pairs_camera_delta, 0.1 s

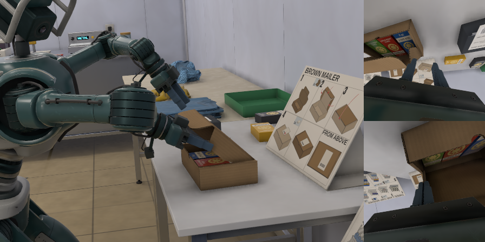R 68 66 1370, 90 37 25, -16 -26 95, 2. L 6 -58 1619, 61 77 17, 24 -39 89, 40. Base. Camera 1302, -7 -97 -23

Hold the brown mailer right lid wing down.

R: position x=+0 y=+0 z=+0 rotation rx=+0.2 ry=+0.1 rz=+0.0 grip=-2 | L: position x=+10 y=-18 z=-28 rotation rx=+6.8 ry=+12.7 rz=+9.7 grip=+40 | base forward=+0 left=+0 turn_left=+0.0
